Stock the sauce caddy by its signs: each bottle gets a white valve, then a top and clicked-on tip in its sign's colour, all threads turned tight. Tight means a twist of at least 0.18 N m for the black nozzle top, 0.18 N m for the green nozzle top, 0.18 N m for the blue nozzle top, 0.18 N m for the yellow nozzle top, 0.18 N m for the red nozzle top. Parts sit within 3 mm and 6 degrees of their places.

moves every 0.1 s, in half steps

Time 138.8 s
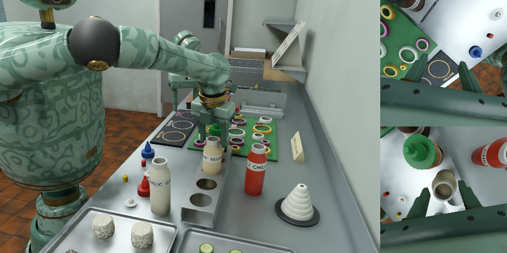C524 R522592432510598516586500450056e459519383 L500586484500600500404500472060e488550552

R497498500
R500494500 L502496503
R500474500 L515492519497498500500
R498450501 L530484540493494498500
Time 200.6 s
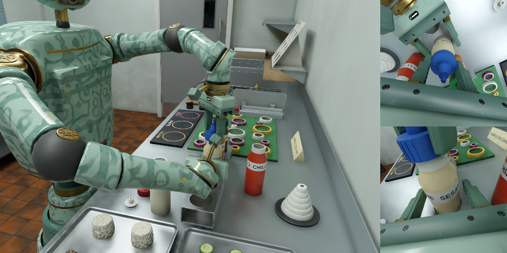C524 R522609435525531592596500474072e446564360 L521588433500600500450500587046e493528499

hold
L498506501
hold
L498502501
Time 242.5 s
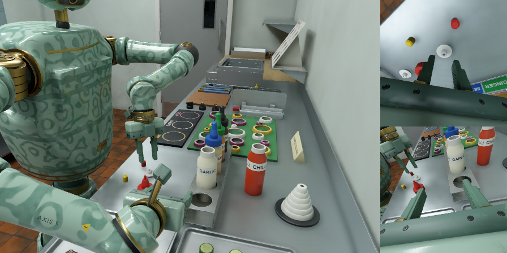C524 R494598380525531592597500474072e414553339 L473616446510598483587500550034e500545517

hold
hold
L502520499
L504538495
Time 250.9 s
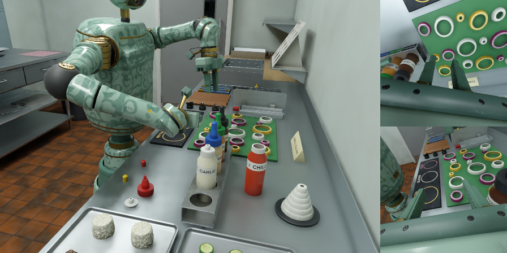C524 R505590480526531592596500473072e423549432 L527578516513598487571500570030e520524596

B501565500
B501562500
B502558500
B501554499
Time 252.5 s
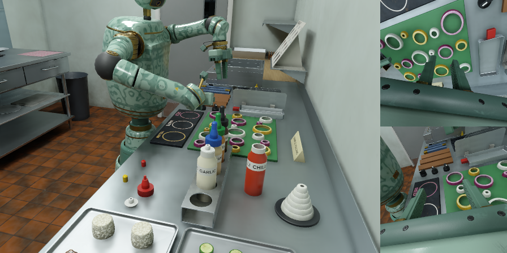C524 R519590530526531592596500473072e437549482 L542577566513598487571500570030e535524646

L514500525499490498500
L528500547499480498500
L541498570499470498500
L549498584498464497538
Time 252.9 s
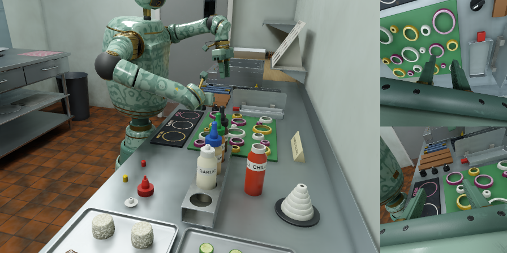C524 R519590530526531592596500473072e437549482 L547578575516598488561500579030e537523654

L552500588498464497500
L552500588499464498500
L552500588500462497500
L554498590499462496500
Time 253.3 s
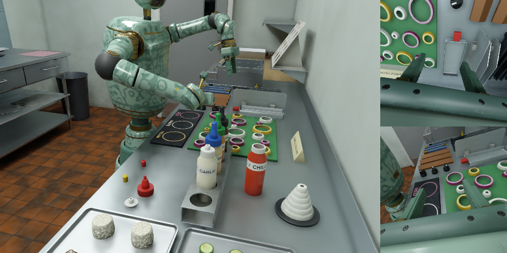C524 R519590530526531592596500473072e437549482 L558578594521597491538500593068e540520670

L552498588499462496500
L552498591500462497500
L551500590500462497500
L552500588502462496500
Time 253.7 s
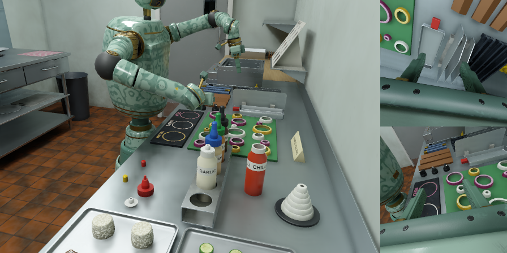C524 R519590530526531592596500473072e437549482 L569578613525597497510501599068e539518685

L552498588502464496500
L551498590502462496500
L551500590501462494500
L551500590501462494500
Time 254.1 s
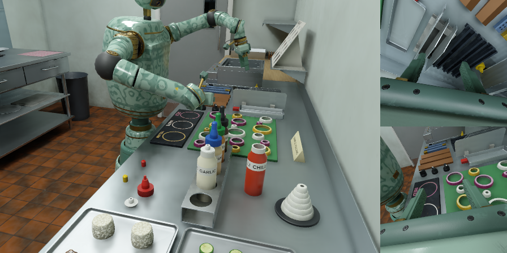C524 R519590530526531592596500473072e437549482 L580578632528596505483500599068e537518695

L552498591502462496500
L551498590502464496500
L551500590502462496500
L552498591502462496500
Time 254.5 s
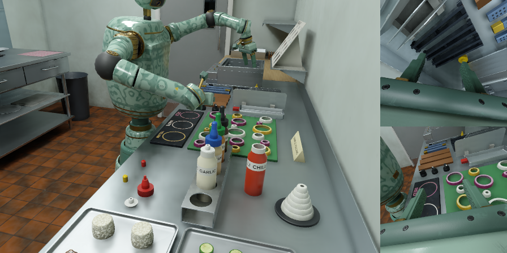C524 R519590530526531592596500473072e437549482 L591578651528595513457500590068e535519703

L551498592504462495500
L549498591505462496500
L548500589503462498500
L550500588503464498500
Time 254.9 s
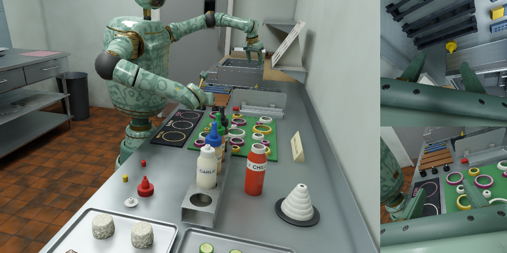C524 R519590530526531592596500473072e437549482 L601578670525594523433500575068e534520706

L549500591504462495500
L546498586504464495500
L539498574503470498500
L530500555503478498500
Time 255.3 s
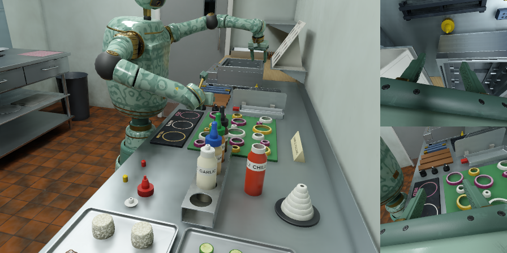C524 R519590530526531592596500473072e437549482 L611578689520593530417500555068e536523705

L517500529503488498500
L506498508502496499500
hold
hold
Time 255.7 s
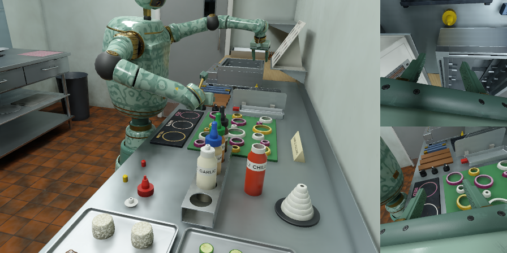C524 R519590530526531592596500473072e437549482 L613578692519593532414500550068e537524704

hold
hold
hold
L500500500
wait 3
L490524497500496500500
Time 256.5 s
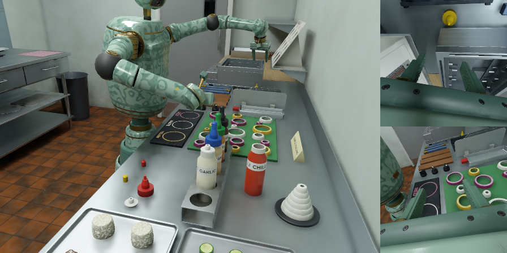C524 R519590530526531592596500473072e437549482 L613578692519593532413500550068e537524703

L482550493500492500500
L478570491500490500500
L477578490500490500500
L481578492
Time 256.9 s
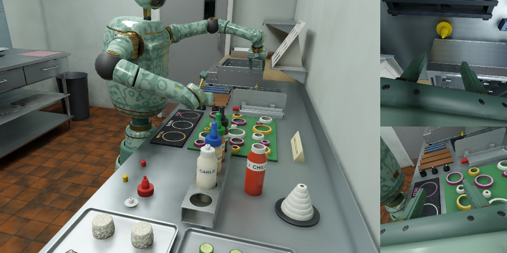C524 R519590530526531592596500473072e437549482 L609593690516593534410500544068e537529705

L488574494500496500500
L495570496
L500570497
L503562498e507528487
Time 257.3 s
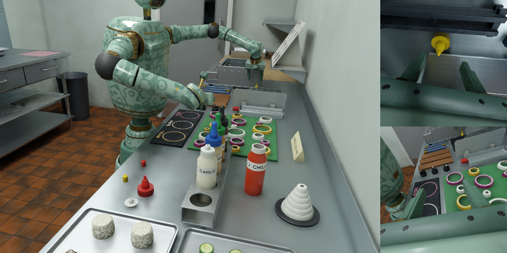C524 R519590530526531592596500473072e437549482 L608609689516593534410500543068e539536704

L502550499e507522487
L500528500
hold
L500500500
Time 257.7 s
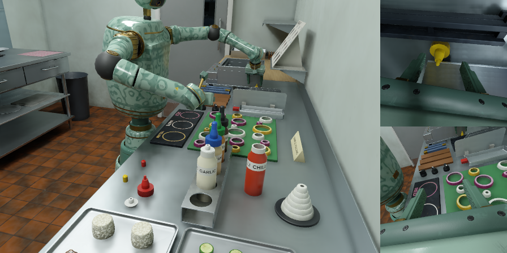C524 R519590530526531592596500473072e437549482 L608614689516593534410500543068e539539702

hold
hold
L509516506500492500500
L516532511500484500500
L517542512498484501500
